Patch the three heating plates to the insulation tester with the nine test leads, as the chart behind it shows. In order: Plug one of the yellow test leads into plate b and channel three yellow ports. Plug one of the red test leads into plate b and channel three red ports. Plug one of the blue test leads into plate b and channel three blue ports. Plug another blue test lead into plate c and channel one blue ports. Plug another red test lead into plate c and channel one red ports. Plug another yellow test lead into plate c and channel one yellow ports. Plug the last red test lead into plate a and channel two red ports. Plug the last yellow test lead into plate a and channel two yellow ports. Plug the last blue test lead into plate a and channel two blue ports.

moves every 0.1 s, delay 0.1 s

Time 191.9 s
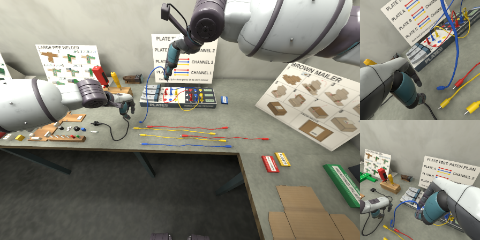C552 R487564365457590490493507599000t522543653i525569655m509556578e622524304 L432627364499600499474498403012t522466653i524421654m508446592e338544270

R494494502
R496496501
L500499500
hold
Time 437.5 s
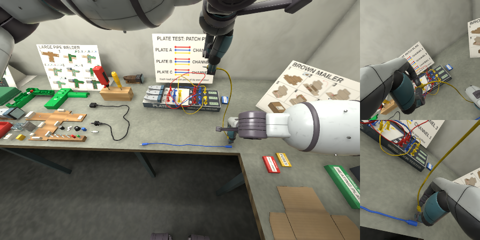C552 R566635328509599490527507596004t522540653i524575655m508555593e655541265 L525549339497600507488507401000t524456632i528432635m509444578e410508327

Rt500504500i501494500
Rt500501500i500498500
Rt501506498i501493497m500500499
Rt501513496i502487495m500499496
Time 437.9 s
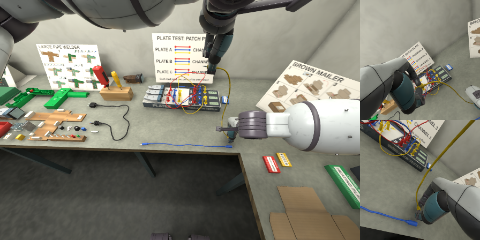C552 R566634328509599490527507596000t521542654i524570655m508555593e655541265 L525549339497600507488507401000t524456632i528432635m509444578e410508327

Rt502517494i503484494
Rm500500496
Ri502484494m500500496
Ri502484494m500500496
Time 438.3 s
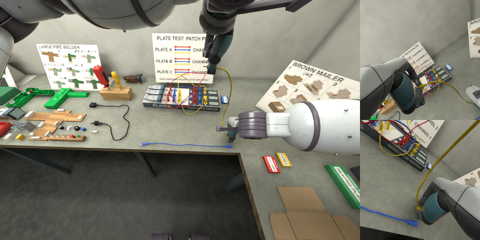C552 R566634328509599490527507596000t521544653i525570655m508554588e655541265 L525549339497600507488507401000t524456632i528432635m509444578e410508327

Rm500500496
hold
Rm500500496
hold
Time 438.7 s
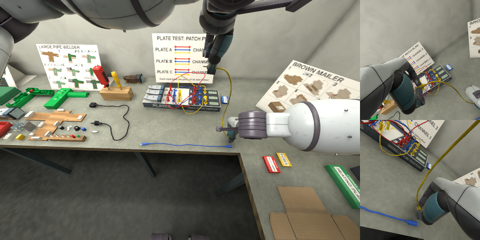C552 R566634328509599490527507596000t521544653i524570655m508554583e655541265 L525549339497600507488507401000t524456632i528432635m509444578e410508327

Rm500500497
Rt503516495m500501497
R500496500 L496506501
R500487500 L487518502
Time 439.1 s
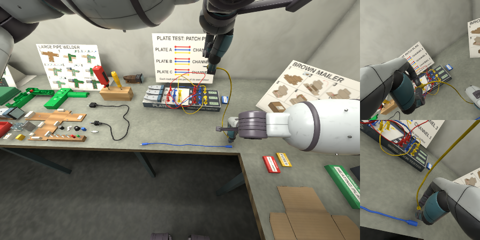C552 R565634328509599490527507596000t521544653i524570655m509555579e655541265 L525549339497600508488507401000t524456632i528432635m509444578e409508326

R499478500 L478531504
R499472501 L470539505e469522492
R497470502500500502500 L467544507
R493471504500499504500 L467545507
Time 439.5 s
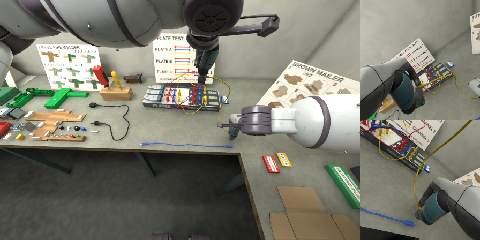C552 R565626328509599490527507596000t521544653i524570655m509555579e657537263 L516562341497600508488507401000t524456632i528432635m509444578e398517324

R488475506501498506500 L468547506
R485478509502496508500e502491496 L467545506e467527484
R482481511502496510500 L467546506e466524482
R480482511502496512500 L467545506
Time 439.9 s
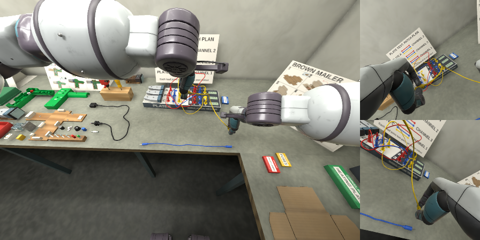C552 R560616331500600493522507597000t521544653i524570655m509555579e657533261 L503580344497600507488507401000t524456632i528432635m509444578e384529318

R479482511502495512500 L467545506
R480484511502495512500 L467546507e470525478
R480484512503495512500 L467545507e472521477
R480484512503496513500t504516495m500501500 L467545506i503513492
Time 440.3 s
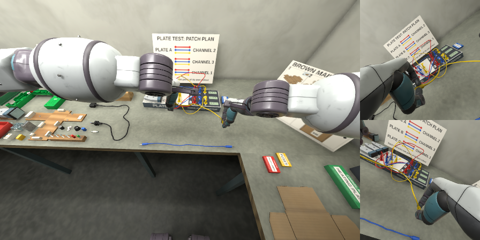C552 R550608336483598495514507599000t521544653i524570655m509555579e658533260 L489601348497600507488507401000t524456632i528432635m509444578e371539310

R479484512503495513500 L467545506
R479484512502495512500 L467545506e475522474
R479484512503495512500 L467546506e477517475
R480485512503496512500 L467546506e479516475
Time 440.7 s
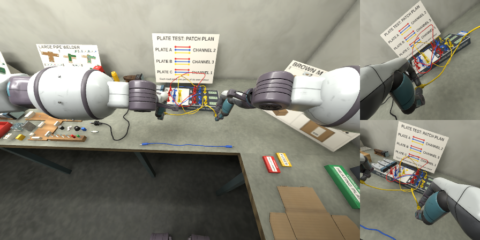C552 R541601341467594498506505600000t521543653i524570655m509556579e658533260 L476619350497600507488507401000t524456632i528432635m509444578e361547301

R481486511502496512500 L469545506e482517477
R482486510502496511500 L474542505e485516480
R484489508502496510500 L481538504e492514487
R488491507502497508500 L491532502
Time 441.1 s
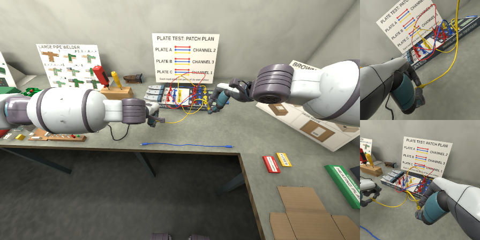C552 R534596345456590498501502600000t521543653i524570655m509556579e658534261 L466634353497600507488507401000t524456632i528432635m509444578e355553293

R492494505501498506500 L497523501
R496497503 L500512500
hold
hold
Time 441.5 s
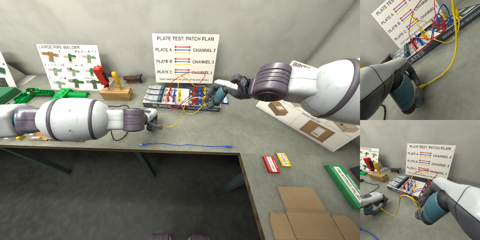C552 R531594347450586498498501600000t521543653i524570655m509556579e657534261 L464642353497600507488507401000t524456632i528432635m509444578e355557292

hold
hold
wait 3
R501501500
hold
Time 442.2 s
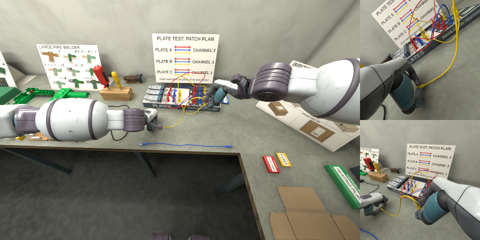C552 R531594347450586498498501600000t521543653i524570655m509556579e658534261 L464642353497600507488507401000t524456632i528432635m509444578e355557293

hold
hold
hold
Lt502491497i502511493
Lt501496499i501505498
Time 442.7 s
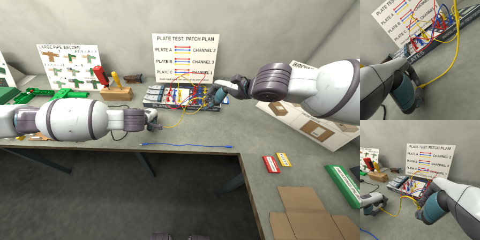C552 R531594347450586498498501600000t521543653i524570655m509556579e658534261 L464642353497600507488507401000t524457632i527432635m509444578e355557293

Rt505516495 Lt500500499i501500500
Lt500501500i500499500
hold
Lt500501499i499499499
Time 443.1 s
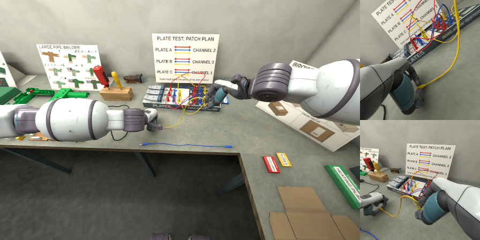C552 R531594347450586498498501600000t522543653i524570655m509556579e658534261 L464642353497600507488507401001t524458633i528430635m509444578e355557293

Lt501502499i500498499
Lt500506500i499492500m500501503
Li499491500m500502508
Lt500503501m500502509
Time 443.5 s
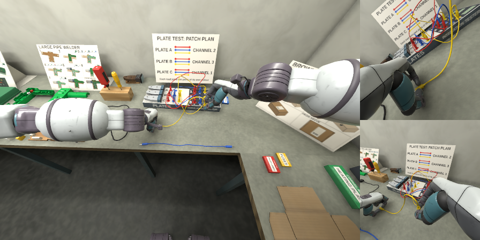C552 R531594347450586498498501600000t523543653i524570655m509556579e658534261 L464642353497600507488507401009t524463632i527423635m509445582e355557293

L500499500t500500501m500501509
L492489500m500500506
L483476501t500499500m500499504
R499499500 L478468502i500500501e483479482
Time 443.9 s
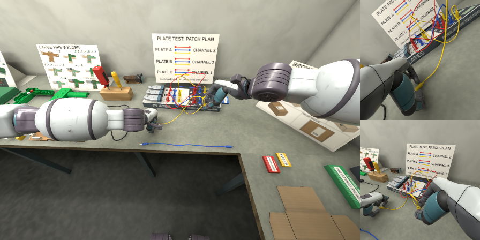C552 R531594347450586498498501600000t523543653i524570655m509556579e657534261 L461638353497600508488507401010t524463633i526421635m509446591e352554290

L480470501m500500501
L487481501
L494492501
hold
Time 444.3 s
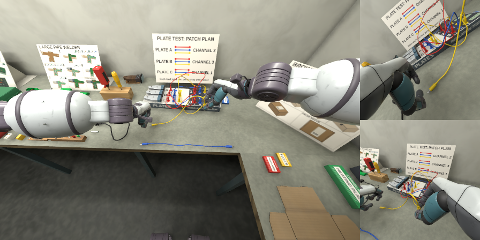C552 R531593347450586498498501600000t523543653i524570655m509556579e658534261 L456629354498600508488507401009t524463633i526421636m509446592e347549285

hold
hold
hold
hold
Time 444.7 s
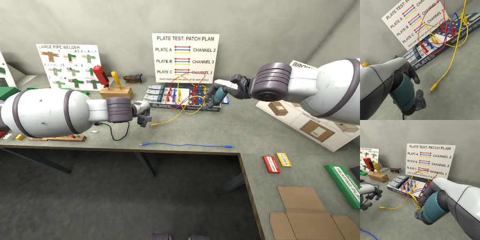C552 R531594347450586498498501600000t523543653i524570655m509556579e657534261 L456629354497600508488507401009t524463633i526421636m509446592e347549285

Lt500502504i499497505
Lt501513514i497483515
Lt501530520i496465518
Lt499541514i497460510
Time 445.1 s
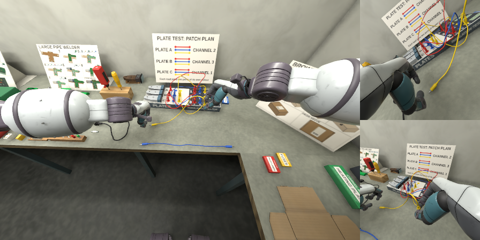C552 R531594347450586498498501600000t523543653i524570655m509556579e657534261 L456629354497600507488507401034t525478648i523400652m509446592e347549285

Rt502516495 Li499470501
Lt497519499
Lt498509498
Lt499506499
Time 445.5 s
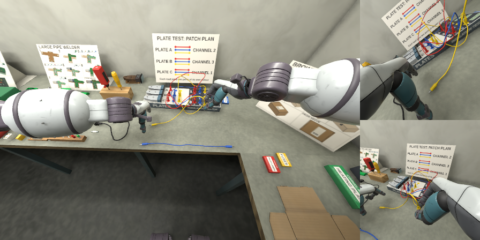C552 R531594347450586498498501600000t522543653i524570655m509556579e657534261 L456629354497600507488507401081t522510653i522372653m509446592e347549285

hold
hold
R497497501 L499500501t500497501i500503501
R494493502 L498499501499501500500t500493502i500506501
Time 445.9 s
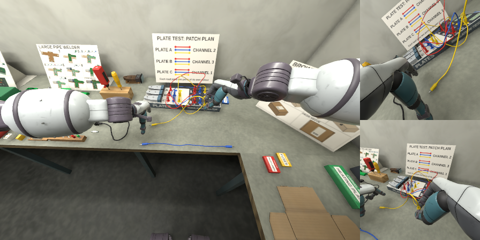C552 R531594347450586498498501600000t522543653i524570655m509556579e657534261 L456629354497600507488507401085t522514652i522372653m509446592e347549285

R491490503 L498499502499502500500t500491501i500509501
R490489503e494491510 L497498502499503500500t500490500i500509500
R488487503 L497498502499503500500t500490500i500509500
R487486503 L497498502499503500500t499490500i499509500
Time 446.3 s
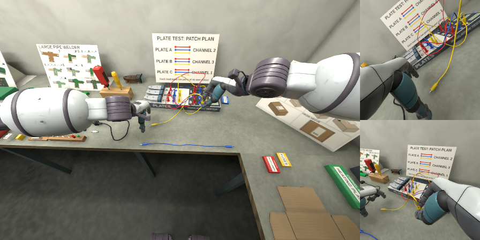C552 R527589348450586498498501600000t522543653i524570655m509556579e655531265 L455628354497600506484506401064t522500653i522385655m509446592e346548284

R486484504 L498498503499503500500t499490500i499510500
R486485504 L497498503498503500500t500489500i500511500
R486485505 L497498503498503500500t500489500i500511500
R485485504 L497498503498503500500t500490500i500511500
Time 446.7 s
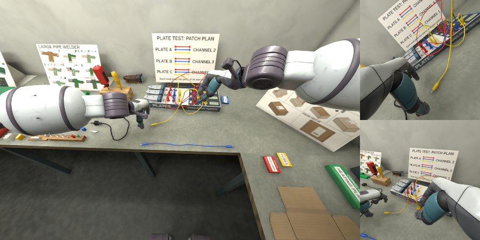C552 R522583350450586498498501600000t522543653i524570655m509556579e652529270 L454628356497600504481504402047t521489653i521397655m509446592e346546283

R485484504 L497498502498503500500t500490500i501510500
R486484504 L496498503499503499500t500491500i501510500
R486485504e489489513 L496498503499504499500t500491500i501511500
R486485504 L496498503499503500500t500491500i500505500
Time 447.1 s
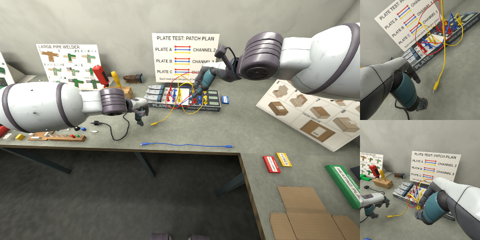C552 R516577352450586498498501600000t522543653i524570655m509556579e648525276 L453627357498600502476502403028t521477653i522411655m509446592e345545281

R485484504501500500500 L497498502498503500500t500491500i501505500
R486485504 L498499502498503500500t501496499i501507499
R487485504 L498498502499503500500t500501500i500501500
R488486504 L497498502499502500500t500499500i499500500e498494498
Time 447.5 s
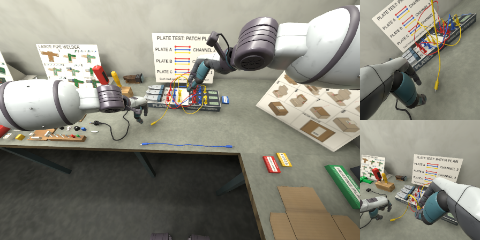C552 R510570354450586499498500600000t522543653i524570655m509556579e644522281 L451626358498600500472500404016t522469653i523419654m509446592e344544281

R488487503 L497499502499502499500t500494499i500505499
R489488503 L498499502499502499500t501485497i502514497m500500496
R490490503 L498499501499502500500t500501500i500499500m500500501
R491491503 L499498501499502500500t500504501i499493501
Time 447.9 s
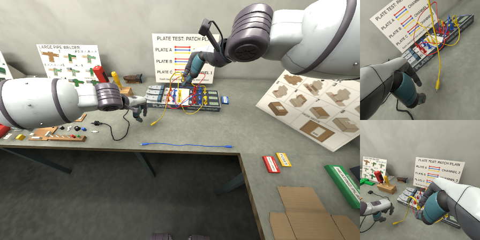C552 R506566355450586499498500600000t522543653i524570655m509556579e641519284 L450627358498600499469498405003t522460651i524427653m509446590e344543280

R493493502 L499499501
R495494501 L499500501499501500500
R497495501
hold
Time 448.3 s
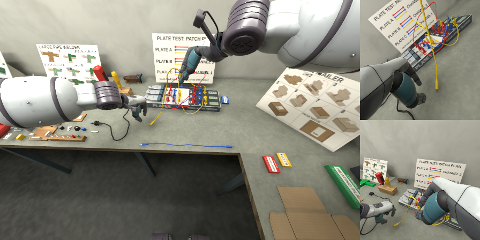C552 R503563356450586499498500600000t522543653i524570655m509556579e639518286 L450626359498600498467497405014t522466653i523418654m509446593e344543280

hold
hold
hold
hold
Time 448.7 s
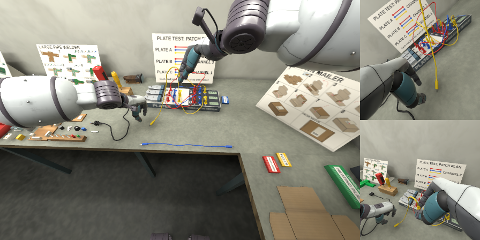C552 R503563356449586499498500600000t522543653i524570655m509556579e639518286 L450626359498600498467497405014t522466653i523418654m509446593e344543280

hold
hold
R500499500 L502501499499494501500
R500498500 L505503498498488502500
R500497500 L509505498497483502500
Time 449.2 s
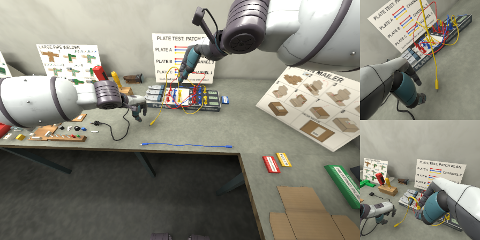C552 R503563356449586499498500600000t522543653i524570655m509556579e639518286 L450626358497600497472496404014t522466653i523418654m509446593e345543283

L509506498496481503500
R500498500 L509506497496480503500e520501527
R500497500 L509506497496480504500e520502527
L509506497496480504500e522504527
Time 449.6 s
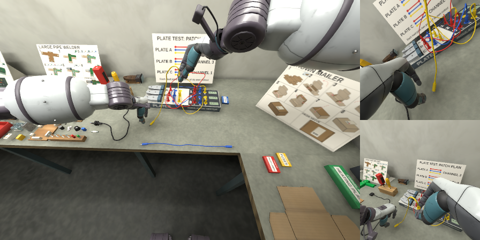C552 R503562356449586499498500600000t522543653i524570655m509556579e639517286 L453629357496599491498490400014t522466653i523418654m509446593e352545291

R500497500 L510506497496480504500e523506527
R500498500e499495500 L509506497496481503500e523505525
R500497500 L510507498496483503500
L513508500497488503500
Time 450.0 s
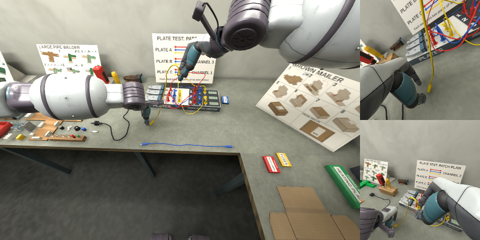C552 R503560356450586499498500600000t522543653i524570655m509556579e639516286 L457631355496598483528485405014t522466653i523418654m509446593e360547301

R500498500 L515510502498493502500
L511507503
hold
hold
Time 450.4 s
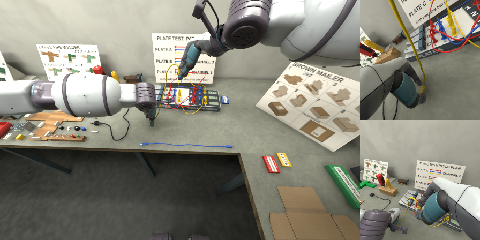C552 R503560356449586499498500600000t522543653i524570655m509556579e639516286 L461634356495598481534484407014t522466653i523418654m509446593e366549305

hold
hold
hold
hold
hold
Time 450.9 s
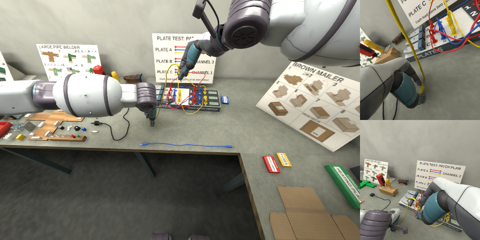C552 R503560356449586499498500600000t522543653i524570655m509556579e639516286 L461634356495598481534484407014t522466653i523418654m509446593e366549305

hold
hold
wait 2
L502502500t500497500i500501500
Lt499495500i500503500
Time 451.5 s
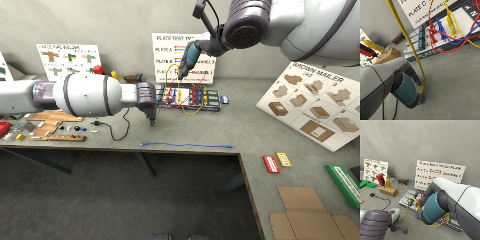C552 R503560356449586499498500600000t522543653i524570655m509556579e639516286 L461634356495598481534484407014t522466653i523418654m509446593e366549305

L502502501
Lt500496500i500503500
Lt500497500i500503500
Lt500497500i500503500
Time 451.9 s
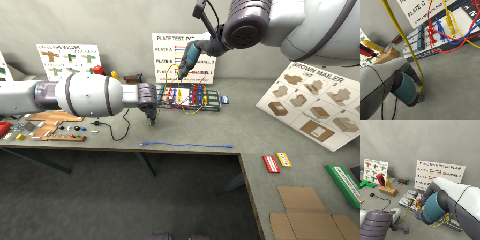C552 R503560356449586499498500600000t522543653i524570655m509556579e639516286 L462635356495598481534484407006t521460653i523421655m509446593e367550306

Lt500497500i500504500
Lt500496500i500504500
Li500504500
Lt500496500i500504500
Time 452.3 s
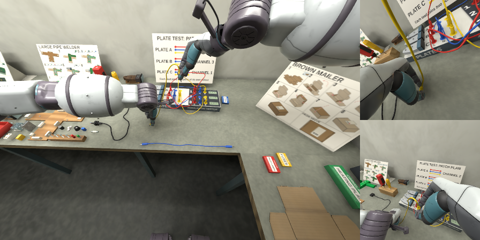C552 R503560356449586499498500600000t522543653i524570655m509556579e639516286 L462635356495598481534484407000t521457653i524426655m509446593e367550306

Lt500501500i500499500
Lt501495498i501505498m500500498
Lt501489496i502511496m500501496
Lt502485495i503515495
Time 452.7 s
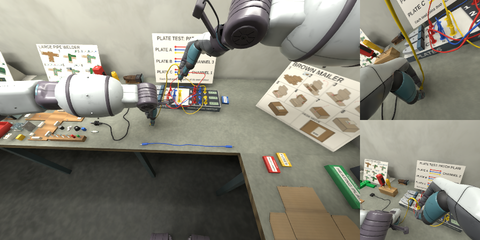C552 R503560356449586499498500600000t522543653i524570655m509556579e639516286 L462635356495598481534484407000t522455653i524427654m509446592e367550306

Li502514495m500500496
Lm500500496
Lm500500496
Lm500500496
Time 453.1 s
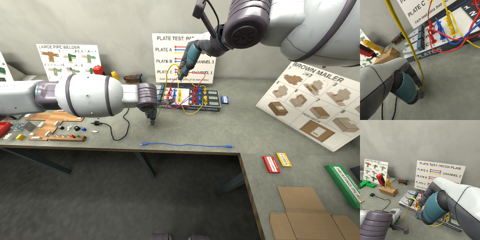C552 R503560356449586499498500600000t522543653i524570655m509556579e639516286 L462635356495598481534484407000t521455652i524428654m509446587e367550306

Lm500500496
hold
Lm500500496
R501500501 L500498500
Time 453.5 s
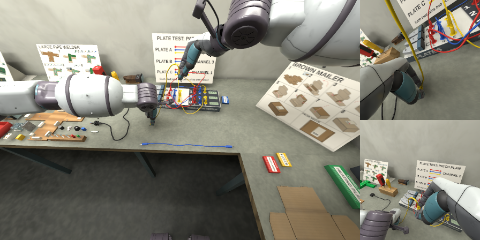C552 R503560356449586499498500600000t522543653i524570655m509556579e639516286 L462635356495598481534484407000t521455652i524428654m509446582e367550306

R511505505 L501485503501503496500
R523510510500499501500 L503468506501507492500m500498498e486485488
R535515515500498503500 L504453510501510489500e479479482
R542517518500498504500 L505444511502511487500e479477480
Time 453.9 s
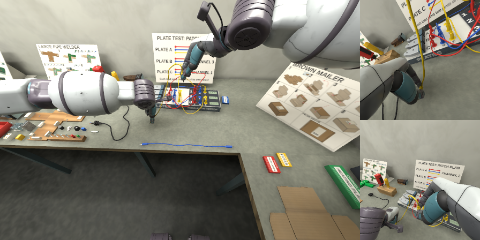C552 R509562358449586499497500600000t522543653i524570655m509556579e644519281 L463627357500598482527483405000t521455652i524428654m509445579e362545302

R546520520500498504500 L505442512502512486500e477480477
R545520520500498503500 L505441513502513485500e480482478
R544519520500497503500 L506444517501513484500e483485481
R544520520500497504500 L508448521501513484500e489489487
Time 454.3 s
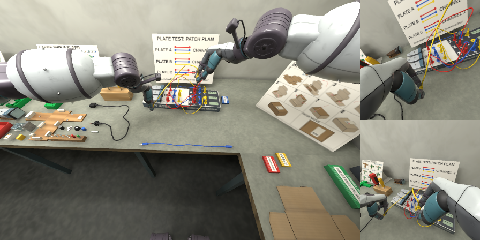C552 R526570366445584497494500600000t522543653i524570655m509556579e652526271 L466604363515597483507482402000t521455652i524428654m509444578e354538294

R545519521500498504500 L512458530502513484500e497496496
R545519521500498504500 L517468540502513484500e505501506
R543521521500498503500 L521484548502513484500e514508516
R542521523500498503500 L523493554502512485500e521514523
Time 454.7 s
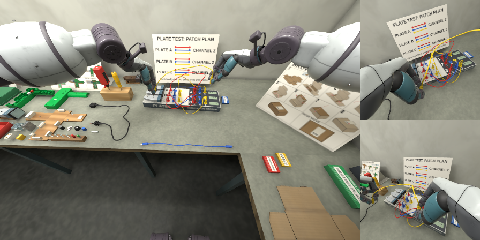C552 R544578373441581495490499599000t522543653i524570655m509556579e656532263 L473588375532593480486484402000t521455652i524428654m509444578e356537297

R535522526 L524501555502511486500e526518527
R527525529500499502500 L524503556502511486500e530521529
R515526531 L524502556502511486500e534523530
R508526533 L524504555502511486500e539526531
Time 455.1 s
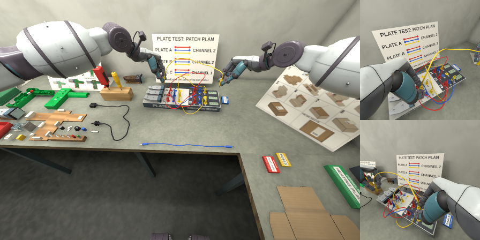C552 R558587384439579493488499599000t522543653i524570655m509556579e655538265 L483587396545586475467489406000t521455652i524428654m509444578e368545308

R502527534 L524511547502509488500e539529527
R500526533 L523521538502506491500e536528522
R493522528 L520529524502503494500e528524516
R486517522 L517532514501501497500
